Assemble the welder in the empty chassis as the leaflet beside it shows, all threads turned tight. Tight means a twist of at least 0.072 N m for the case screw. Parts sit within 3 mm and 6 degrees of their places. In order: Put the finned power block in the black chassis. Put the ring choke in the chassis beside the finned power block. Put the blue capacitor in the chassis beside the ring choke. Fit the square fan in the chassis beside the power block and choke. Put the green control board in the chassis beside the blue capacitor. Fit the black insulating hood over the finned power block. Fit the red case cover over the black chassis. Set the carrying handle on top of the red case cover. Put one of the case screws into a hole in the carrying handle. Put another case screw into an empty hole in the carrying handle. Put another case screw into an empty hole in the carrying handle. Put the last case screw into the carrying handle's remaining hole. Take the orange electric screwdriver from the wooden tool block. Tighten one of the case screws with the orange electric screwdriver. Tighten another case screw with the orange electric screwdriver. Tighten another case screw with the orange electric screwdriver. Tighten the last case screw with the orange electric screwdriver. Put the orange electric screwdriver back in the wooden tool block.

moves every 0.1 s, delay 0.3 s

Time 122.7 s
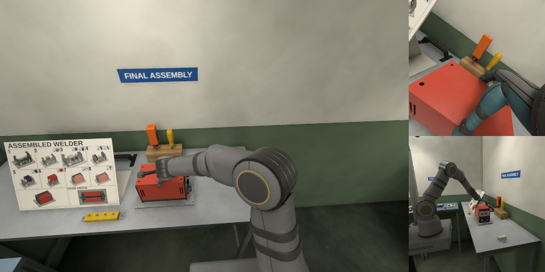C540 R455643362475597505494493600080t513478598i518592602m504592604e526560295

R501501501
R501503501
R501504501
R501505501
R501505500
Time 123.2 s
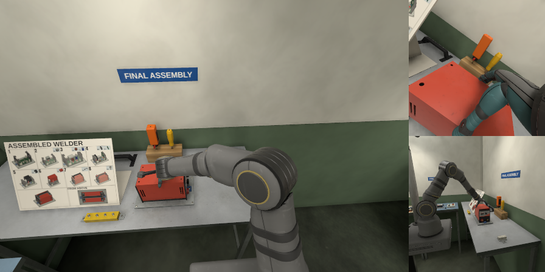C540 R455643362475597505494493600080t513478598i518592602m504592604e526560295

R501505500499500500500
R501498500500500500500
hold
hold
